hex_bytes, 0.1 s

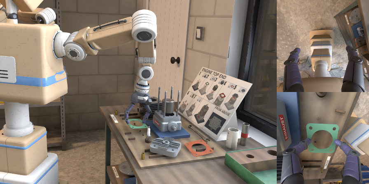R 8 464 1174, -14 99 3, -90 -11 -43, 66, tips 0 -42 146, 0 41 146. L -440 316 1403, 0 100 0, 98 0 -19, 126, tips 0 75 146, 0 -74 147. Base. Camera 529, 1 27 96, 100 -4 0

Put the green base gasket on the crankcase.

7F180576D800800800975800800800800800800800800800800800800000800800800800800800800800800
